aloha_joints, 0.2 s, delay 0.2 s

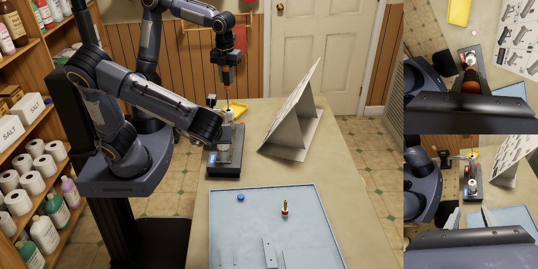R joints 22 10 1 98 23 83 63, 391 -250 284, -1 71 -71, 100 1 0, 48. L joints -17 15 5 96 -21 78 -84, 415 145 292, 0 1 -100, 92 -38 0, 29. Torso joints 575. Base. Camera 488 -1055 867, -13 81 -57, 99 10 -10
[-0.304, 0.268, 0.087, 1.668, -0.359, 1.362, -1.470, 0.26, 0.390, 0.177, 0.012, 1.709, 0.399, 1.441, 1.100, 0.44, 0.575, 0.000, 0.000, 0.000]

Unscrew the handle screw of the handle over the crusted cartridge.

[-0.397, 0.264, -0.033, 1.681, -0.328, 1.342, -0.522, 0.00, 0.389, 0.177, 0.012, 1.708, 0.399, 1.442, 1.101, 0.44, 0.575, 0.000, 0.000, 0.000]
